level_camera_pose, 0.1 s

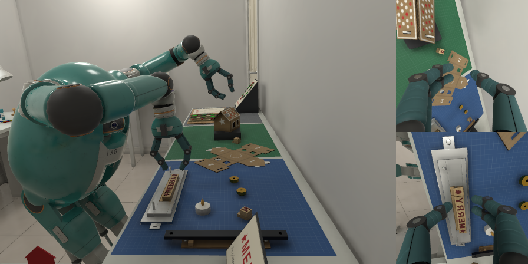R -92 306 775, 8 100 0, 99 -7 -12, 36, tips 0 -27 146, 12 26 147, -12 26 146. L 105 152 1145, 56 83 -10, 74 -54 -40, 32, tips 0 25 146, 12 -24 147, -12 -24 147. Base. Camera 379, -2 26 96, 100 6 0
R477576444508600500599493488036t500500500i500500500m500500500 L526538536556583490574446460032t500500500i500500500m500500500 B500500500

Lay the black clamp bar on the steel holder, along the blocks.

R478575437517599500585485449036
